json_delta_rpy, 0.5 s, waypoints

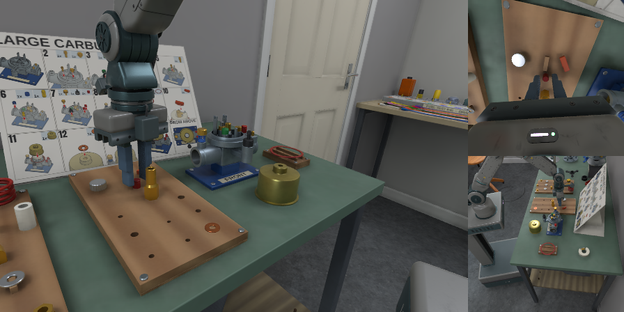R 600 -59 23, 0 0 -100, -5 -100 0, 24. Camera 236 237 243, 46 -81 -36, -85 -52 7

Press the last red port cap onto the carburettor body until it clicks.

{"arm": {"position": {"x": 0.1, "y": 0.0, "z": -2.2}, "rotation": {"roll": 0.0, "pitch": 0.0, "yaw": -0.1}, "grip": 0.00}}
